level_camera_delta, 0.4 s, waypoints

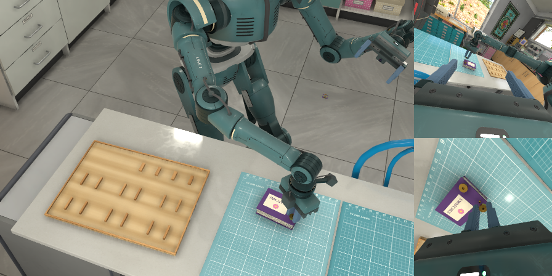R 246 1070 690, -1 100 1, 48 1 -88, 17. L 506 849 1069, -65 7 -75, -73 -32 60, 110. Base. Camera 1136, 0 74 67, 100 0 0

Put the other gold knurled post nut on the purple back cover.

R510502500500457500494 L500500500 B500500500
